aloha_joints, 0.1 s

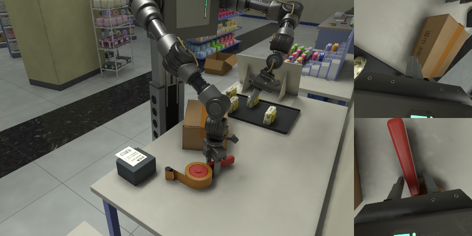R joints 63 9 -113 30 -53 8 40, 596 -254 799, 0 0 -100, 98 -19 0, 50. L joints 82 21 -110 88 -49 11 124, 494 77 978, -17 -39 -91, -51 -75 42, 0. Torso joints 913. Base. Camera 1155 -847 1494, -70 51 -49, 59 81 0
[1.429, 0.372, -1.925, 1.542, -0.861, 0.201, 2.166, 0.00, 1.104, 0.156, -1.970, 0.516, -0.928, 0.139, 0.696, 0.45, 0.913, 0.000, 0.000, 0.000]

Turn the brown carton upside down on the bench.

[1.429, 0.372, -1.925, 1.542, -0.861, 0.201, 2.166, 0.01, 1.110, 0.166, -1.962, 0.538, -0.933, 0.127, 0.701, 0.45, 0.913, 0.000, 0.000, 0.000]
